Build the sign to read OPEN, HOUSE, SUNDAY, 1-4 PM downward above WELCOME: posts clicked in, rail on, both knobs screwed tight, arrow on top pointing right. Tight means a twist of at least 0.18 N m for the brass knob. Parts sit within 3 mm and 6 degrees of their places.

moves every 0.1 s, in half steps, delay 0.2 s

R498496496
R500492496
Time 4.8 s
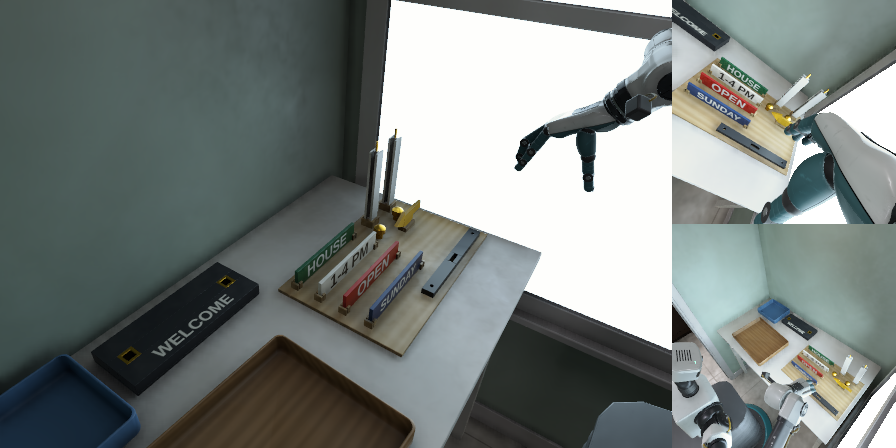C536 R602599426500600500421500562096t515488623i521606624m504606625r487607622l472604602e698559396

R501484497e505498502
R501474497e505484502
R500466496e506470500
R501460493503500501500e506460498
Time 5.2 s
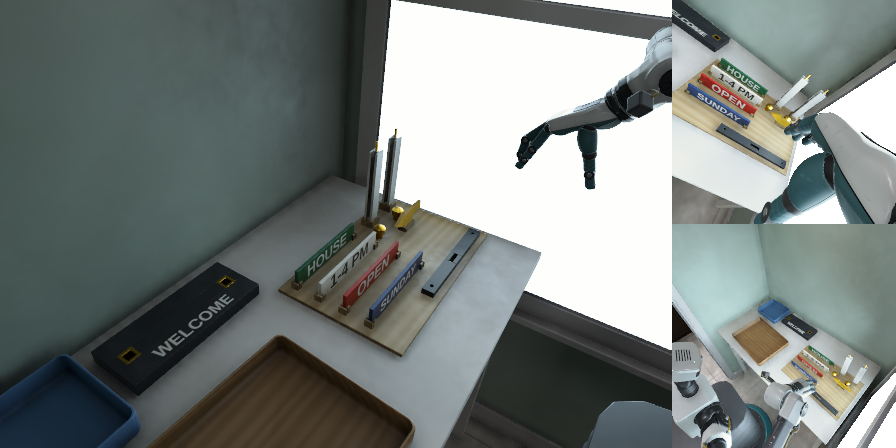C536 R602597427500600500421500562096t515488623i521606624m504606625r487607622l472604602e698558396

R500452496e505452496
R500446496e501446493
R499450498e500450496
R499452498e501452497
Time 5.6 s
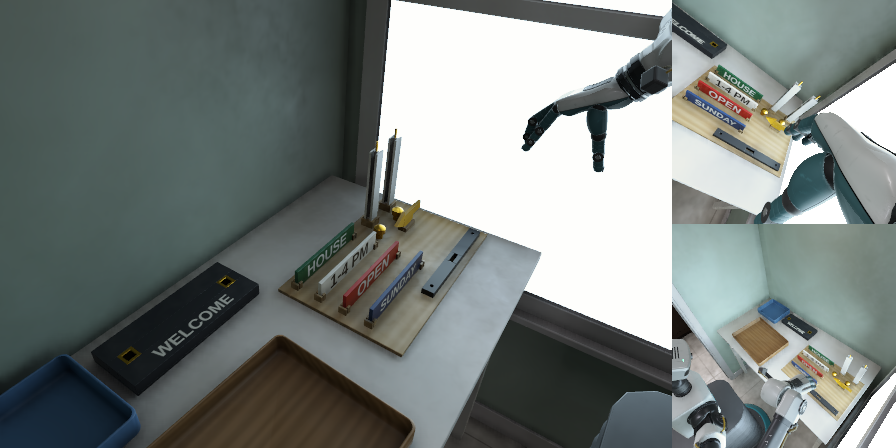C536 R602586426499600501421499562096t515488623i521606624m504606625r487607622l472604602e699544393

R497456499e502454499
R498456496e502454499
R498456496e502454499
R499452498500500500500e502454499
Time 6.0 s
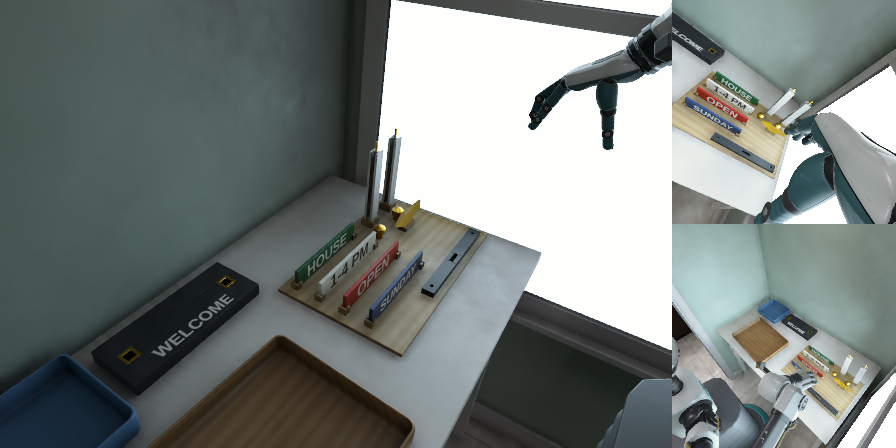C536 R602578426499600501421499562096t515488623i521606624m504606625r487607622l472604602e698535391

R497458499e503458501
R497458499e500458500
R497458499e502458499
R498460496e503460501
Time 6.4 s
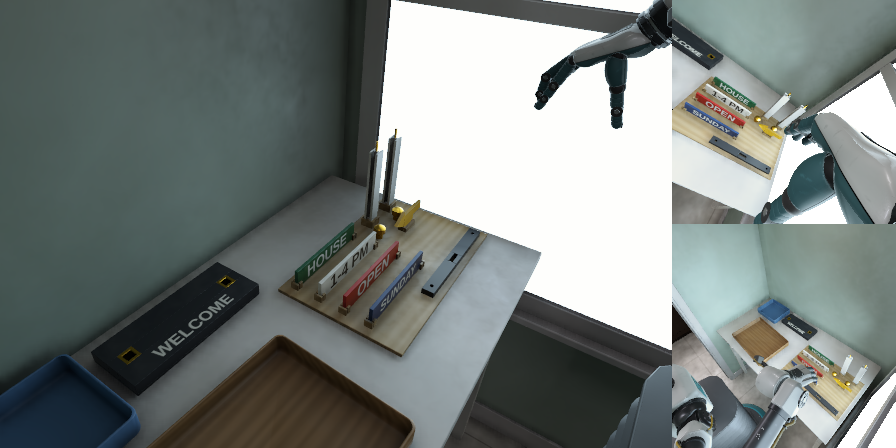C536 R602567426500600501421499562096t515488623i521606624m504606625r487607622l472604602e698521390

R498458496e503460501
R497458499e501460502
R497456499e501460502
R497460499e502462504
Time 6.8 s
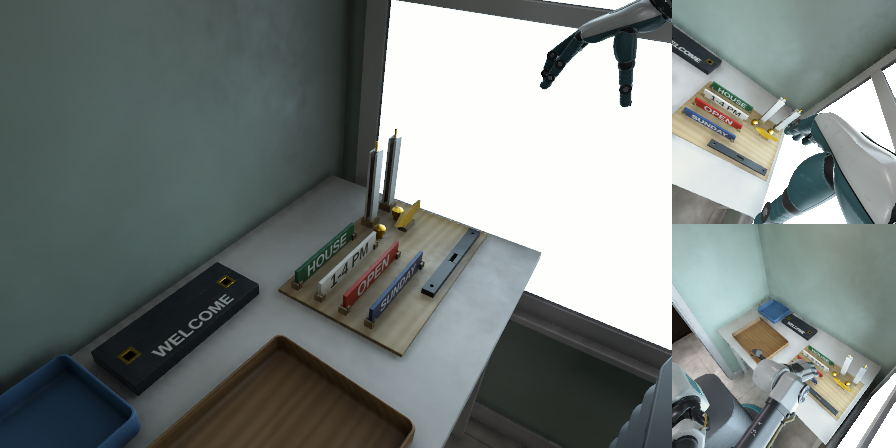C536 R602559426499600501421499562096t515488623i521606624m504606625r487607622l472604602e697511389

R497460499e502460504
R497456499e502458504
R497452499e501456502
R497456497e502458504
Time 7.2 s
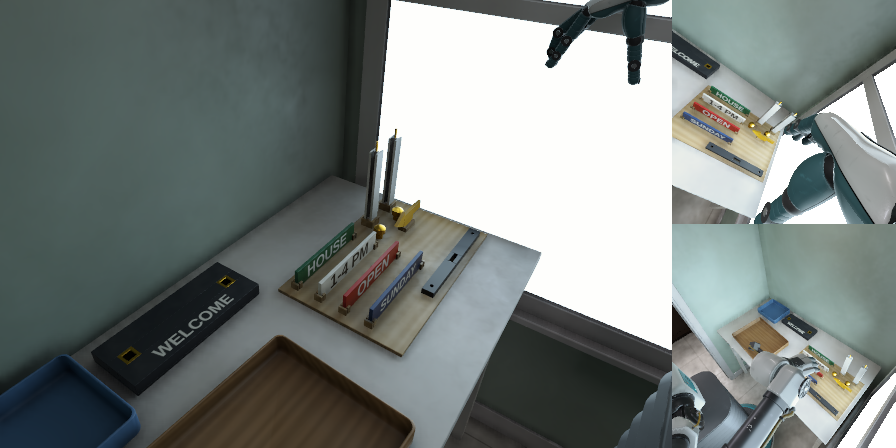C536 R602550426499600501421499562096t515488623i521606624m504606625r487607622l472604602e697501388

R497454497e502458504
R497454499499500498500e502458504
R497458499e502462504
R497462499e503468507
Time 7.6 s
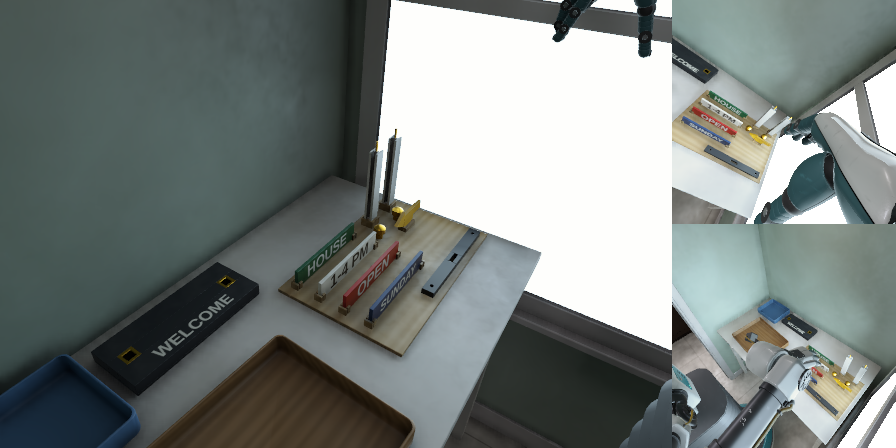C536 R602540426500600500421500562096t515488623i521606624m504606625r487607622l472604602e697490388

R497470499e506472510
R497480499e506482510
R497488497
hold
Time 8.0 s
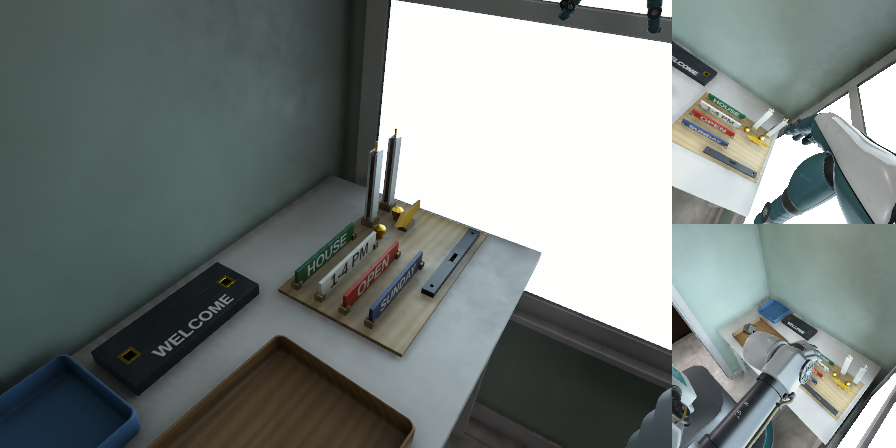C536 R602534426500600500421500562096t515488623i521606624m504606625r487607622l472604602e696484388

hold
hold
hold
hold
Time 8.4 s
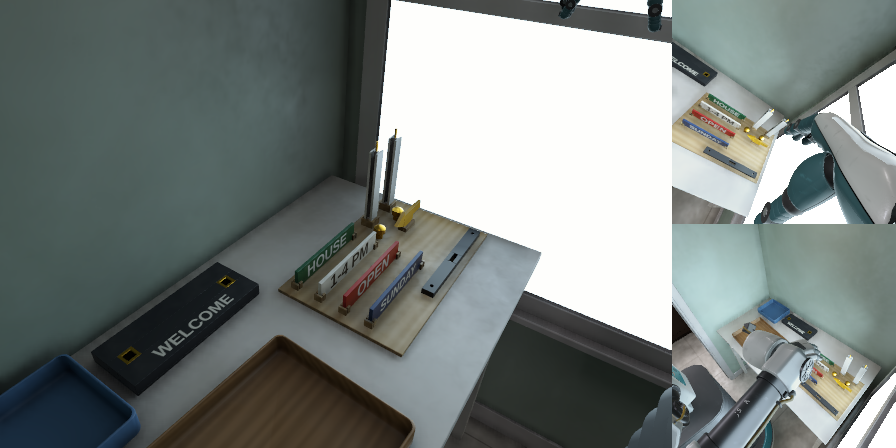C536 R602534426500600500421500562096t515488623i521606624m504606625r487607622l472604602e696482389

hold
Ri501500500r500489501l500498501
Ri502500500m501500500r500458494l502476507
Rm502500500r502436467l506446496
Ri502500500m502500500r503448447l507438468
Rr502475456l504462454
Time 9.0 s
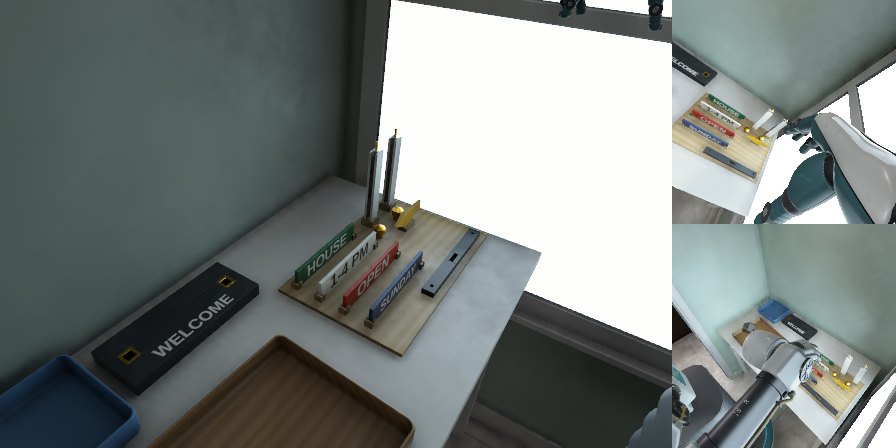C536 R602534426500600500421500562096t515488623i523605624m505606625r488564614l474578609e696482389

Rl502488462
Rl500500484
Rr500501495l501500495
B503501502
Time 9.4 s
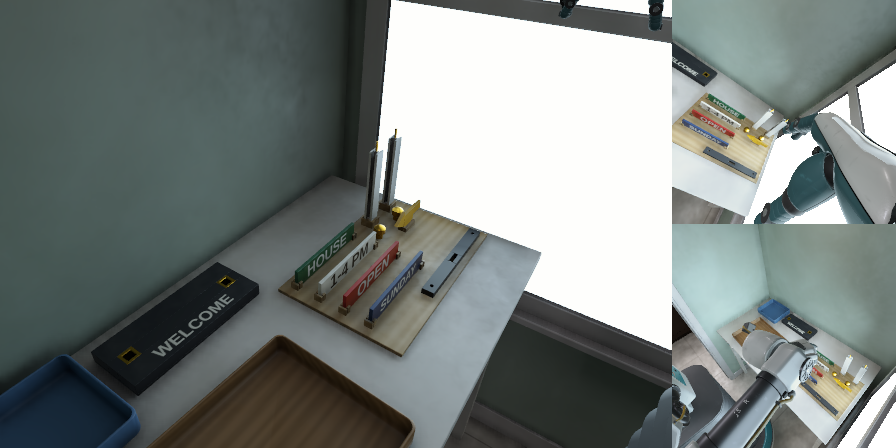C536 R602534426500600500421500562096t515488623i524605624m506606625r490539571l479539562e696482389

B510504508
Rl500500499 B520508516
B529512523
B537515529
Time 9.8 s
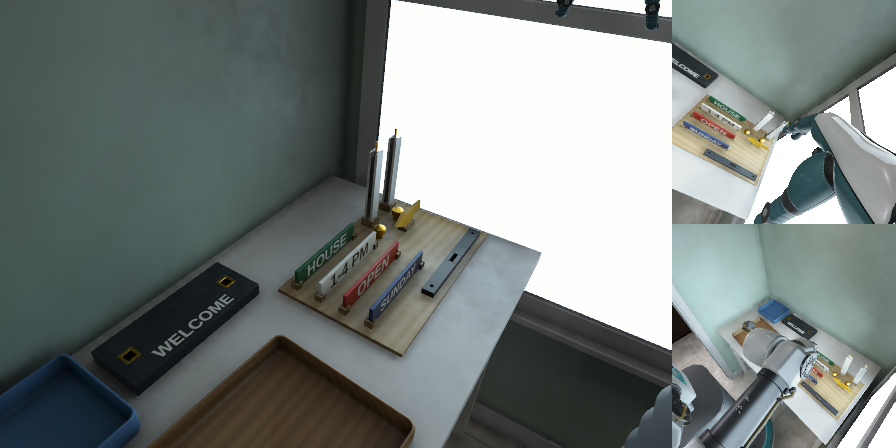C536 R597533426499600500420499560096t515488623i524605624m506606625r490540567l479539560e690482391

B542517533
B545518536
B544518536
B540516533
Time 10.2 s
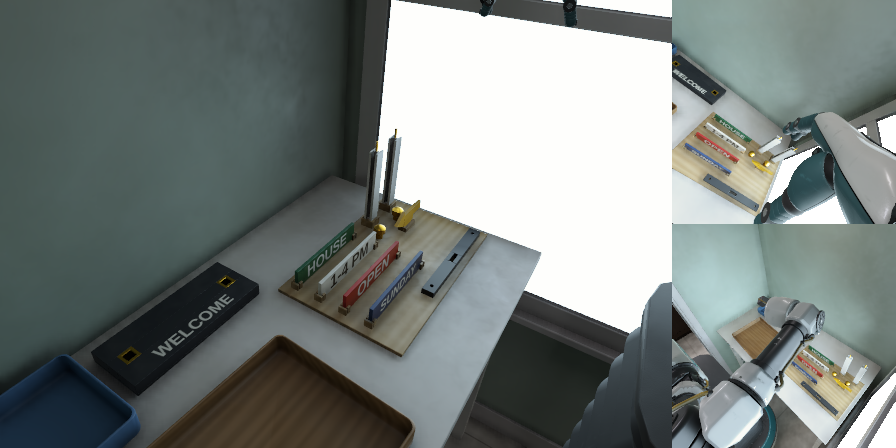C536 R568534428501600500415500553096t515488623i524605624m506606625r490540566l479539560e669481398

B536515529
B528512523
B520508516
B510504508
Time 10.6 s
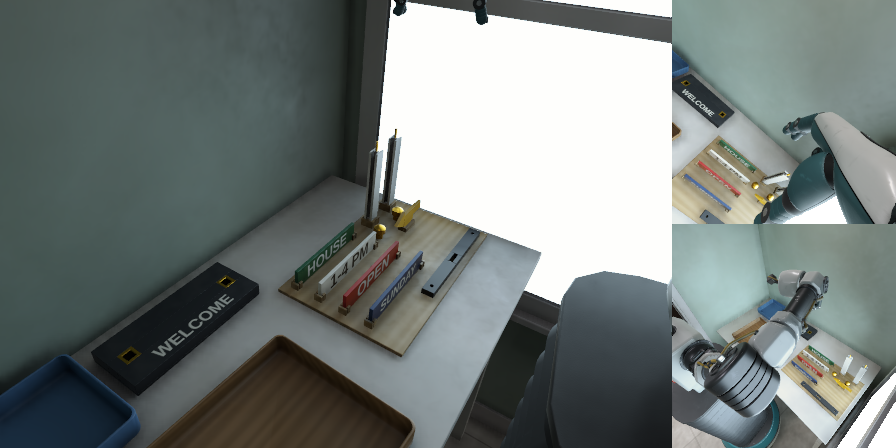C536 R536534426501600500410501544096t515488623i524605624m506606625r490540566l479539560e638482408

hold
hold
hold
hold
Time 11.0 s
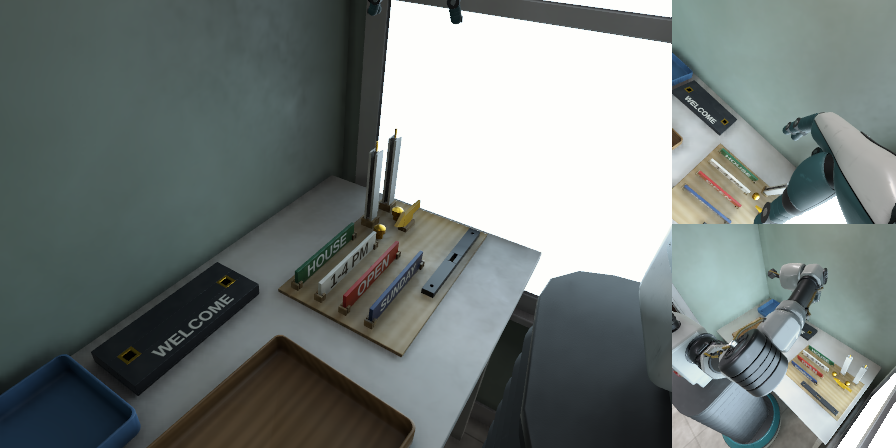C536 R533534425500600500410500543096t515488623i524605624m506606625r490540566l479539560e634483409

hold
hold
hold
hold
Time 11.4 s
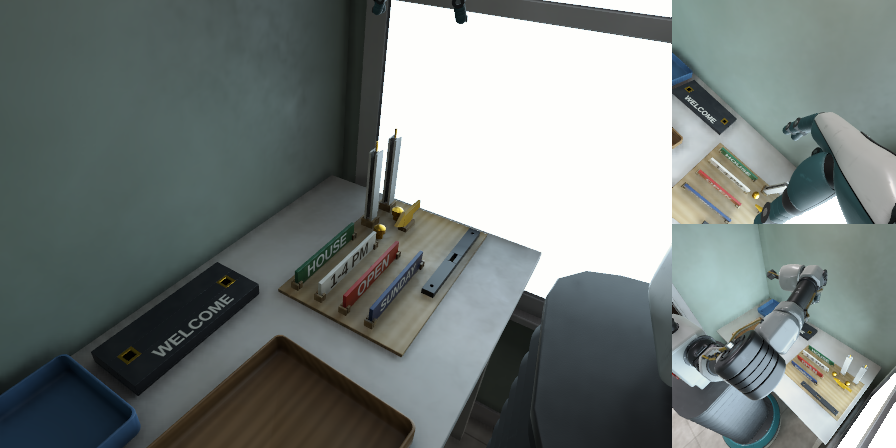C536 R533534425500600500410500543096t515488623i524605624m506606625r490540566l479539560e633482409

hold
hold
hold
R493498494498500501500
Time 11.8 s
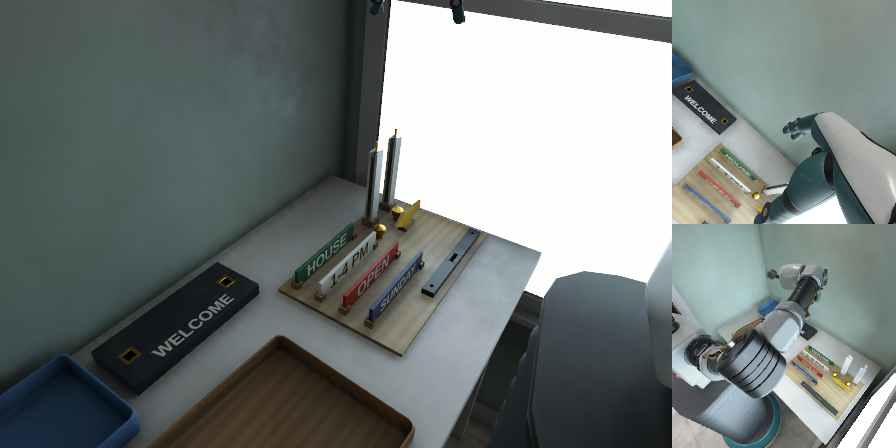C536 R533534425500600500410500543096t515488623i524605624m506606625r490540566l479539560e633482409

R488500492493502505500
R481500486487504512500
R476500479479506517500
R470498475471508523500
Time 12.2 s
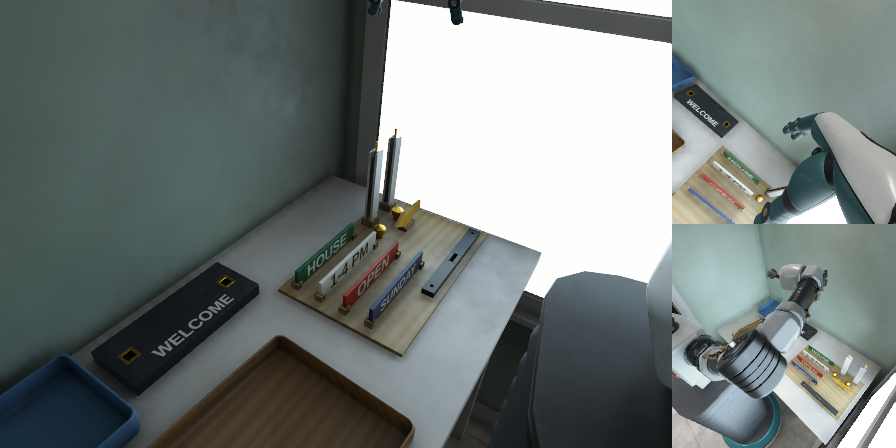C536 R531534424498600497410499544096t515488623i524605624m506606625r490540566l479539560e633482409

R463494472461510527500
R457490470456512531500
R453482470447516535500
R454474473439520536500
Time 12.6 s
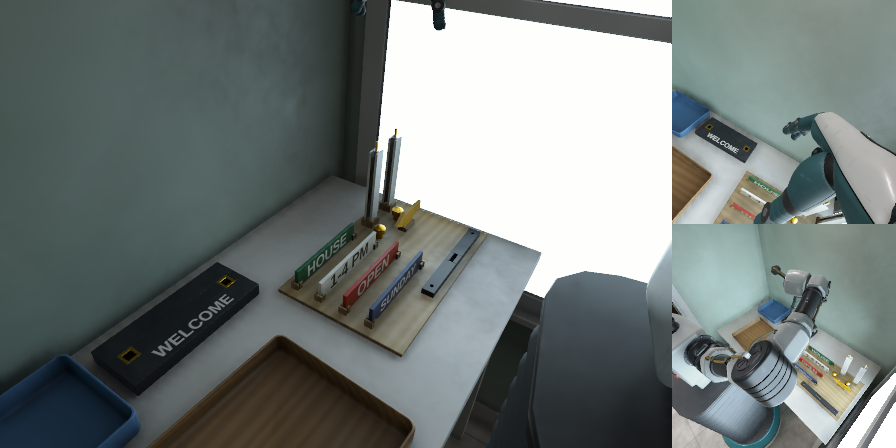C536 R523533417476592470414494551096t515488623i524605624m506606625r490540566l479539560e634491416

R455466480432522539500
R458460487423524540500
R461454501416526539500
R468452517411528536500
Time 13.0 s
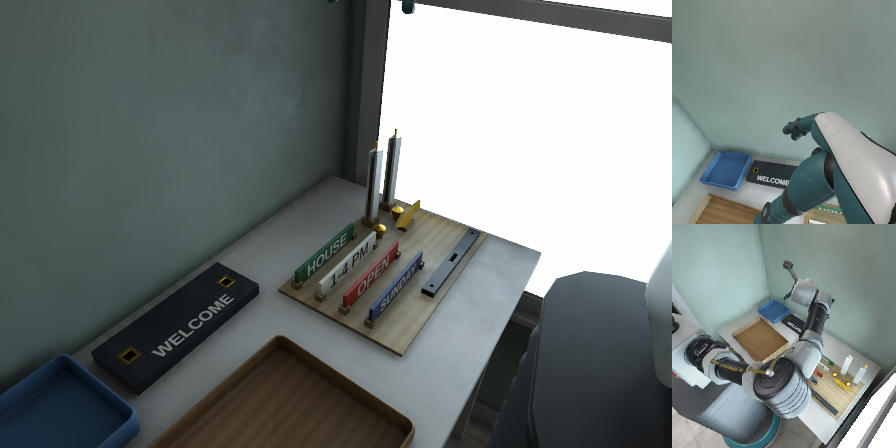C536 R512525411446557438425502566096t515488623i524605624m506606625r490540566l479539560e635505424

R476454536405530537500
R483462553400530535500
R490474571395530534500
R498490585394530531500
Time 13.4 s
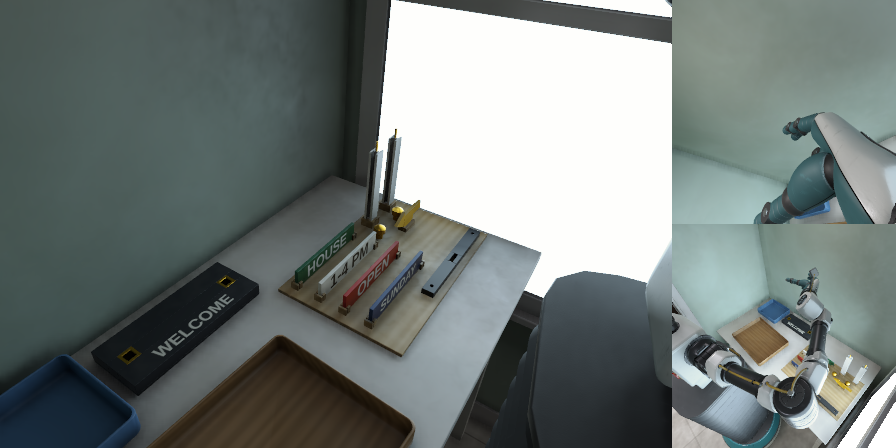C536 R507515417426500432435527571096t515488623i524605624m506606625r490540566l479539560e636519429

R506512595393530529500
R511536599390530528500
R516558597391530525500
R520578591393530523500
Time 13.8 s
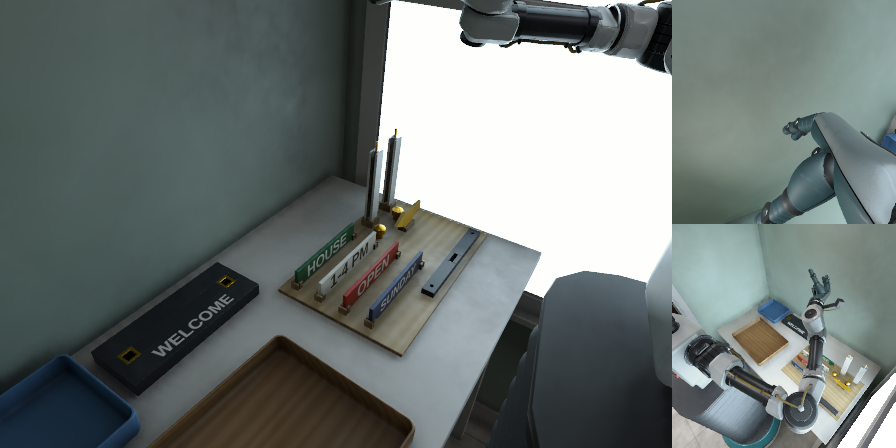C536 R508514442423438483438566543096t515488623i524605624m506606625r490540566l479539560e635547431

R522598580398528520500
R521614567402526519500
R521620550409526516500
R519624531413524514500
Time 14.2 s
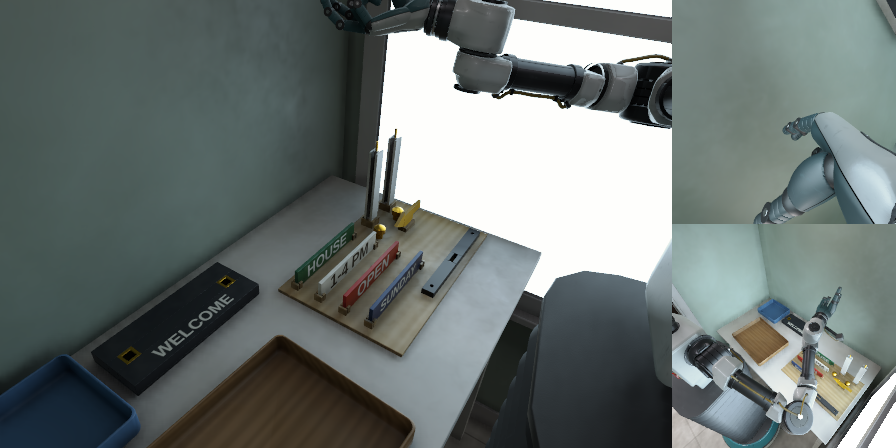C536 R514535462437440549431572500096t515488623i524605624m506606625r490540566l479539560e634568426

R517620515420522511500
R517614504428522508500
R515604494438520506500
R512592487443516504500
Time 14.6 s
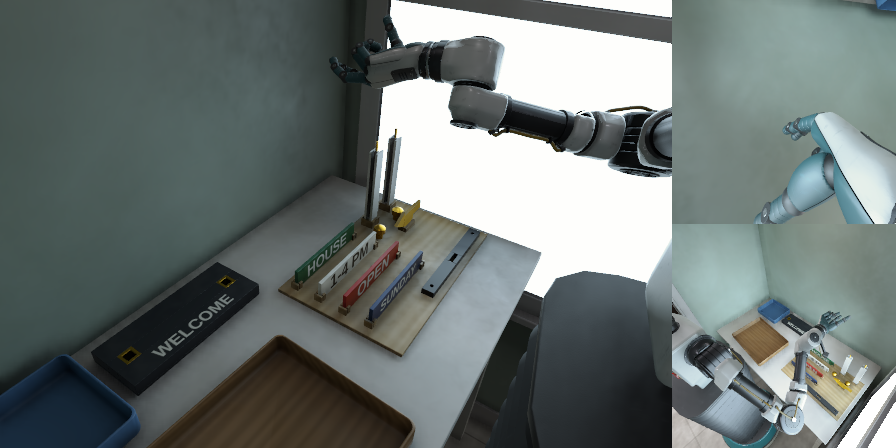C536 R519563469453476585422557473096t515488623i524605624m506606625r490540566l479539560e631584418

R509578481453514502500
R507562480462512503500
R504546483472508501500
R504530488482506499500
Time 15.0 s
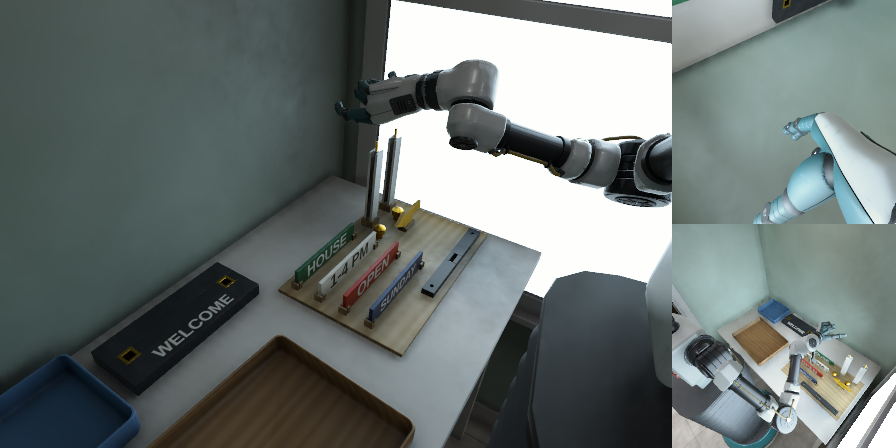C536 R522583466463508593417543464096t515488623i524605624m506606625r490540566l479539560e630592412

R501514493491504499500
hold
hold
hold
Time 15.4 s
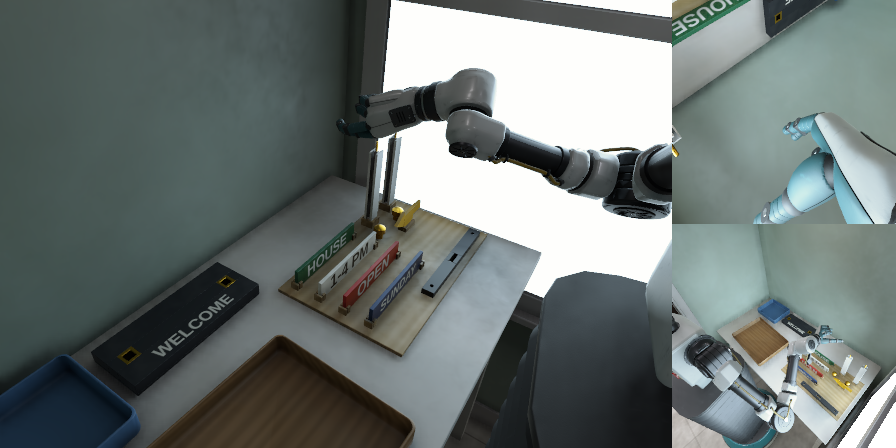C536 R523587465466516593416540462096t515488623i524605624m506606625r490540566l479539560e629594410

hold
R496496495
R496494495
R496494495
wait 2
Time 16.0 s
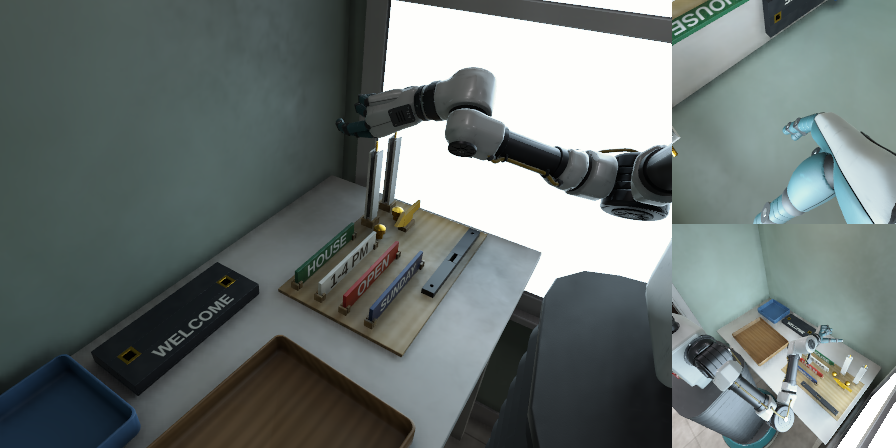C536 R522587464466516593416540462096t515488623i524605624m506606625r490540566l479539560e629595410

hold
R502512521481512506500t500511501i500485501m500488500
R508526546463526509500
R510534561453534511500t500513501i500487500m500488500
R510536561450538514500t500512500i500490500m500488500
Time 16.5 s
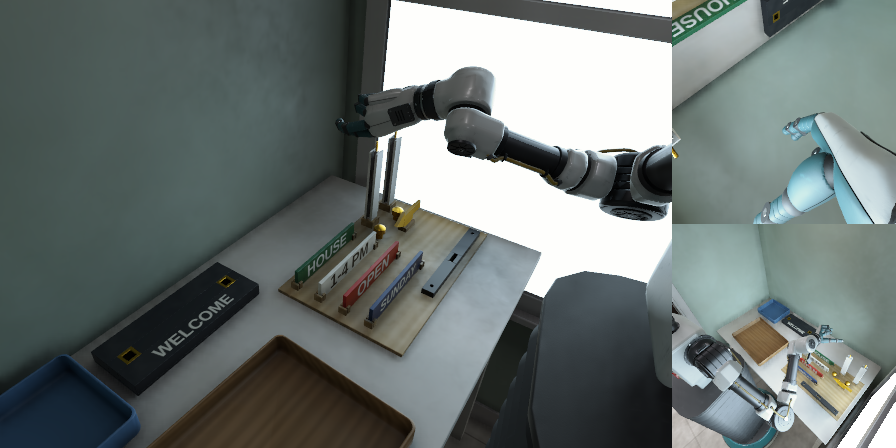C536 R523589468471524593413534464090t515493624i524597626m506600625r490540566l479539560e627594412

R512534556448542515500t500513500i500488500m500488500
R513532549448542515500t500512500i500488500m500488500
R512528540449542517500t500511500i500495500m500489500
R511524537449542519500t500504500i500497500m500495500
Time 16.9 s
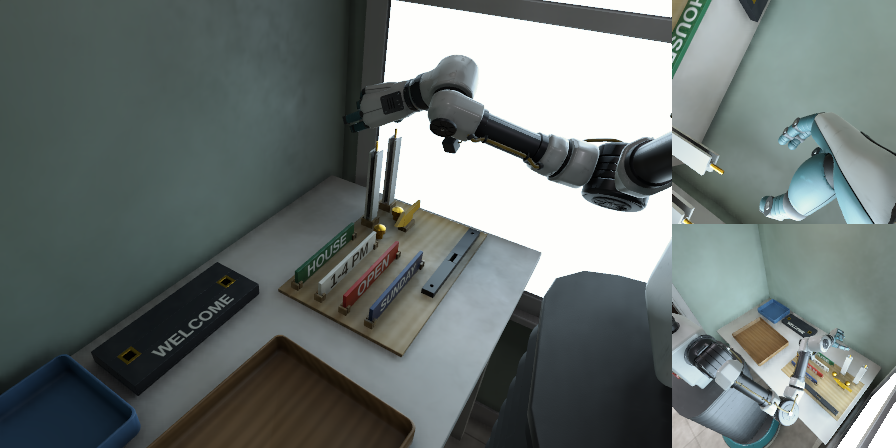C536 R527599480493556582403514482059t515509624i524581626m506585625r490540566l479539560e620592415

R511520532449544519500t500503500m500496500
R511518528451544518500t500502500i500497500
R507516523449544519500t501516498i499491499m500491498r500501498l500501498
R506512519449542519500t500506499i500496499m500496499r500500499l501500500
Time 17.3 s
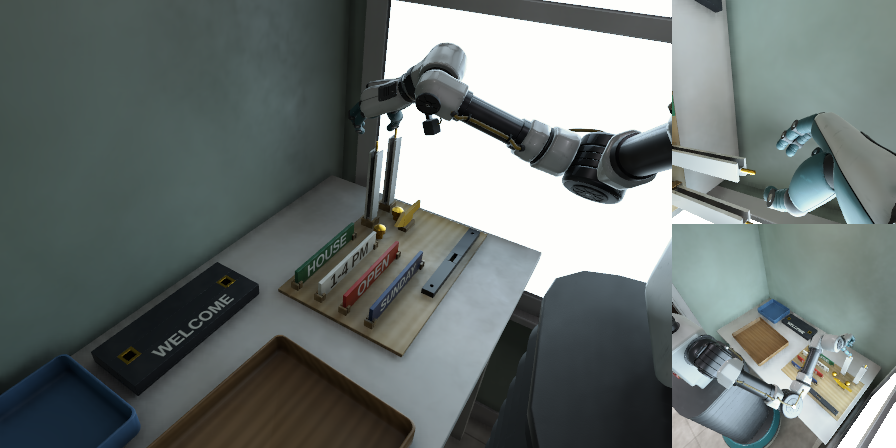C536 R529605487504580559400500508047t515515624i524577626m506578625r490540566l479539560e615590417

R503508514451542518500t500498500i500502500m500501500r500500501
R504504509453540517500r500500501l500500501
R502500504460534514500
R501496502471526510500
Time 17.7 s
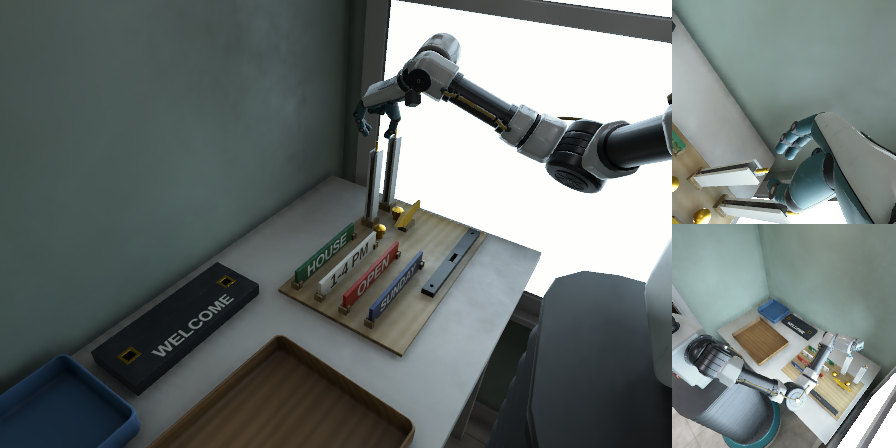C536 R531609490506597523408496540034t515523624i524572625m506573624r490540566l479539559e608587421

R499496498484514504500
hold
hold
hold
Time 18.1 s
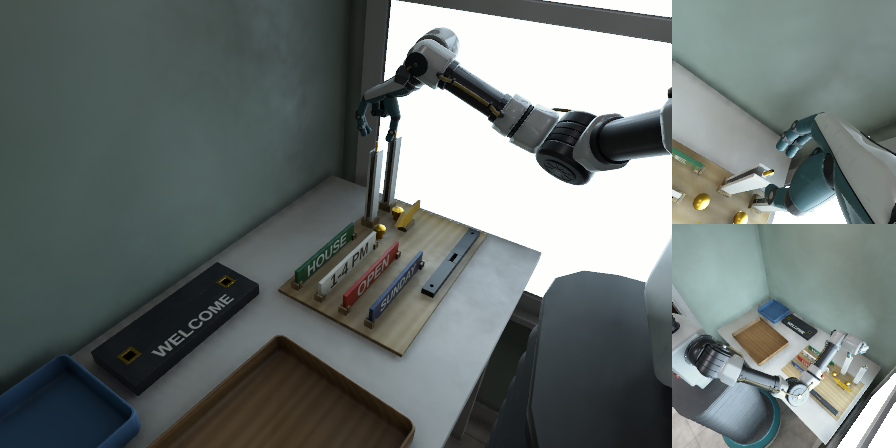C536 R531610491500600500418500558043t515518624i524576625m506576625r490540566l478539560e605584422

hold
hold
R503498497
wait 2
R501494497
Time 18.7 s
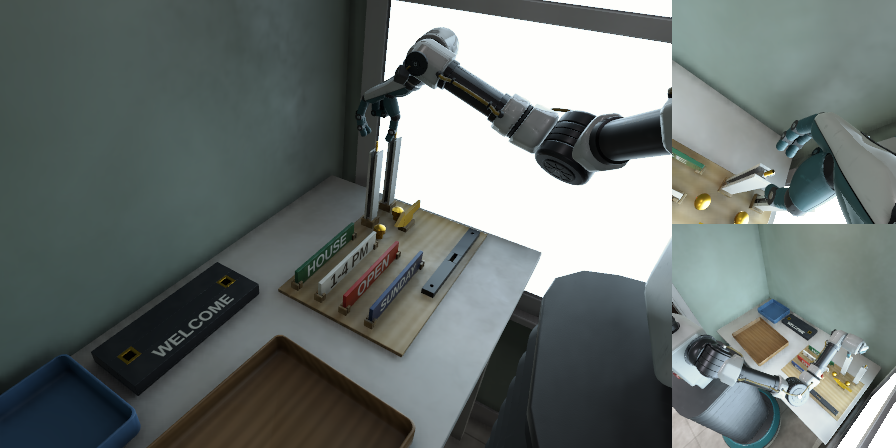C536 R531610491500600500418500557043t515518624i524576625m506576625r490540566l478539560e605584422

hold
R501498497
R501512497
R498530496
R498550496
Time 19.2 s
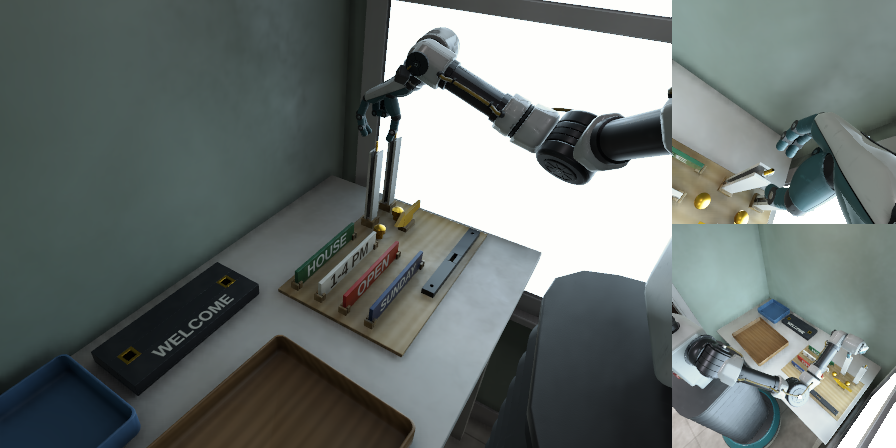C536 R531611491500600500418500557043t515518624i524576625m506576625r490540566l478539560e605584422

R501566497
R501574497
R501574497
R500560496
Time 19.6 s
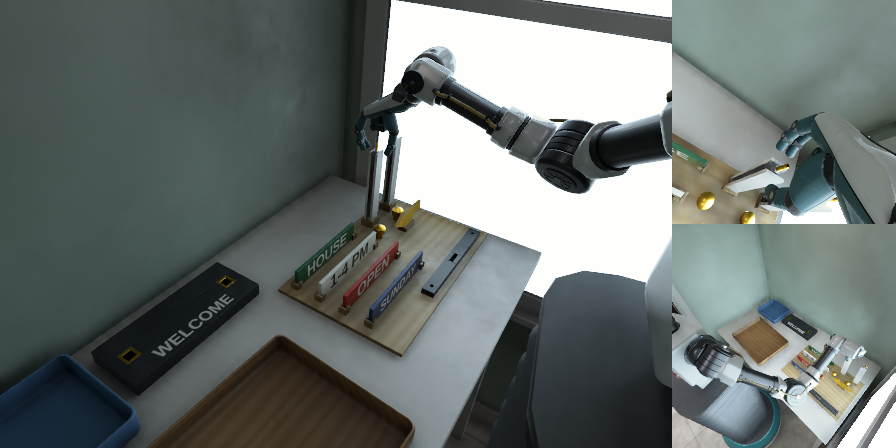C536 R531623491500600500418500557043t515518624i524576625m506576625r490540566l478539560e604589419

R500538496
R501516497
hold
hold
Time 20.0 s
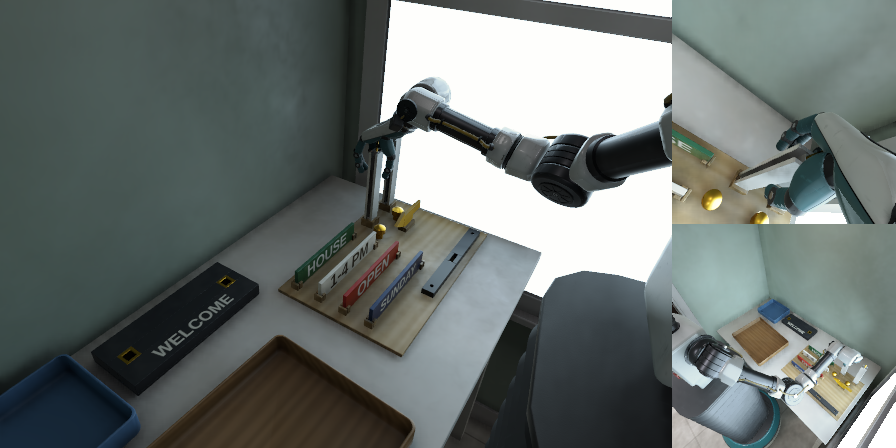C536 R531635491500600500418500557043t515518624i524576625m506576625r490540566l478539560e603592416

hold
hold
hold
R500494496
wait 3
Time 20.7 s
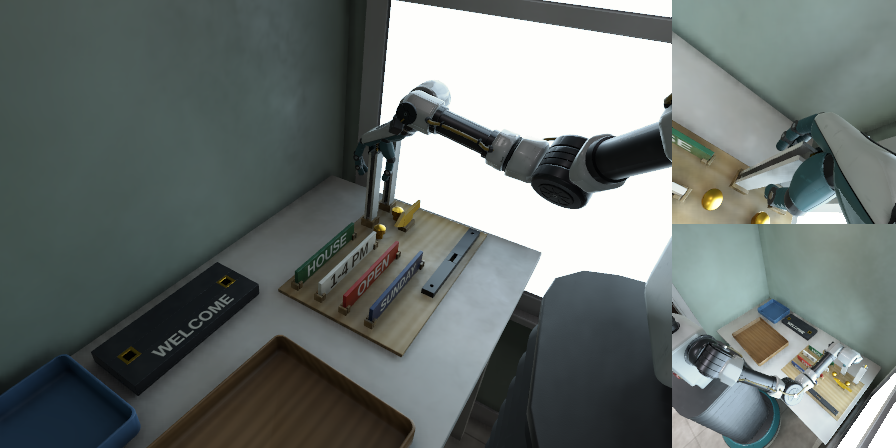C536 R531635491500600500418500557043t515518624i524576625m506576625r490540566l478539560e603592416

Rt502515500i498490501m498488501
hold
Ri498489500m498488500
Rt500505500i499492499m500494499
Rt500503500m500494498
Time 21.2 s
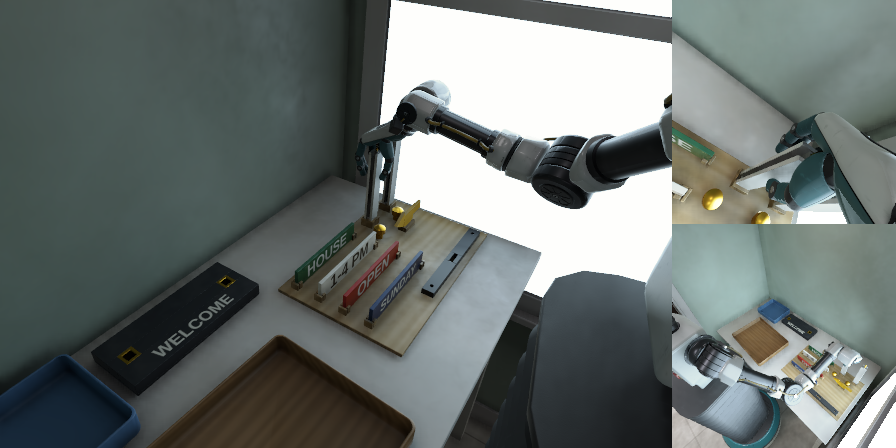C536 R531635491500600500418500557022t517530624i522568626m504566626r490540566l478539560e603592416

Rt499506499i499492498m501492497
R499496498t499509499i499490498m500491497
Rt499512497i499488497m500490497
Rt500515496i499488497m500491497
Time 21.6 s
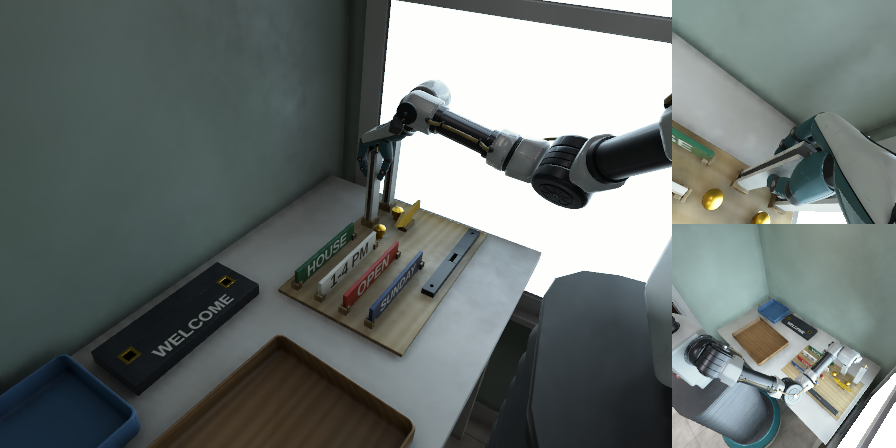C536 R531635491500600500418500557018t517529625i521563626m504562626r490540566l478539560e603592416

Rt500519494i500489496
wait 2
R501480497
R498462496
R492440492
